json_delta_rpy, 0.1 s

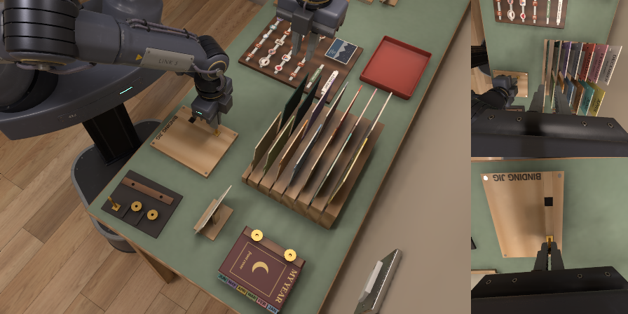R 342 213 864, 1 0 -100, -46 89 0, 5. L 449 364 1112, 0 0 -100, 91 41 0, 18. Base. Camera 827 -41 1654, -41 26 -87, 56 83 -1

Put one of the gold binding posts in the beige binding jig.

{"right": {"position": {"x": -0.3, "y": 0.4, "z": 0.0}, "grip": 0.00}}
